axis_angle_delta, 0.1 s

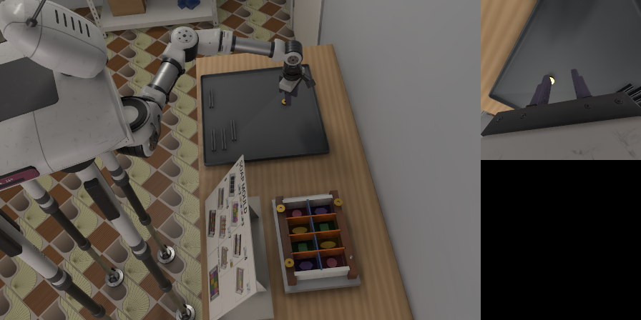R 817 152 110, 1 0 -100, -80 -60 -1, 40. Base. Camera 297 -845 1336, 16 55 -82, 93 -37 -7

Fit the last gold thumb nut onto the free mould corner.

position: 0.4 4.1 -2.7; rotation: 0.00 0.00 1.00 7.5
